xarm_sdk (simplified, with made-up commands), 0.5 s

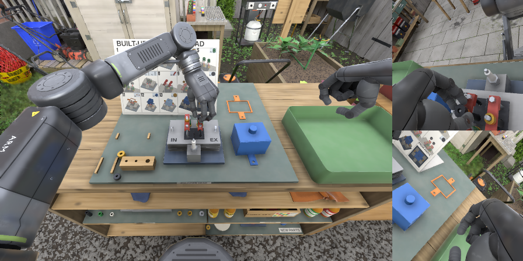R 370 -327 247, 0 -1 -100, 97 26 -1, 9, tips 17 29 107, 18 64 108, 6 44 74, -10 40 66, -21 39 59. L 464 -15 144, 0 0 -100, 77 64 0, 15, tips 24 -35 123, 25 -63 126, 5 -65 125, -10 -40 59, -22 -39 53. Base. Head 0 45. Camera 71 -3 495, 68 0 -73, 0 -100 0
right.set_servo_cartesian([369.5, -326.8, 247.4, -179.7, 0.3, 105.0])
right.set_gripper_position(84)
right.move_thumb(17.2, 29.3, 106.7)
right.move_index(18.0, 64.1, 108.2)
right.move_middle(6.3, 43.6, 73.9)
right.move_ring(-9.9, 40.1, 66.0)
right.move_little(-21.4, 39.4, 59.1)
left.set_servo_cartesian([464.4, -14.8, 144.4, -179.7, 0.1, 129.4])
left.set_gripper_position(132)
left.move_thumb(24.3, -34.5, 123.0)
left.move_index(25.3, -63.4, 125.6)
left.move_middle(4.6, -65.4, 125.0)
left.move_ring(-9.6, -39.7, 58.6)
left.move_little(-21.7, -39.4, 53.2)
base.move(0.0, 0.0, 0.0)
head.move(0.0, 45.1)

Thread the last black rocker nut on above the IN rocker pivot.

right.set_servo_cartesian([369.3, -326.8, 247.7, -179.7, 0.3, 105.0])
right.set_gripper_position(81)
right.move_thumb(17.1, 29.3, 106.7)
right.move_index(17.6, 63.7, 108.1)
right.move_middle(6.3, 43.5, 73.5)
right.move_ring(-9.9, 40.0, 66.1)
right.move_little(-21.2, 39.3, 59.1)
left.set_servo_cartesian([447.5, 13.2, 181.9, -179.9, -0.2, 135.1])
left.set_gripper_position(277)
left.move_thumb(17.3, -24.0, 124.1)
left.move_index(24.0, -70.6, 125.2)
left.move_middle(5.6, -70.3, 125.0)
left.move_ring(-9.6, -39.7, 62.1)
left.move_little(-21.6, -39.4, 56.2)
base.move(0.1, 0.0, 0.0)
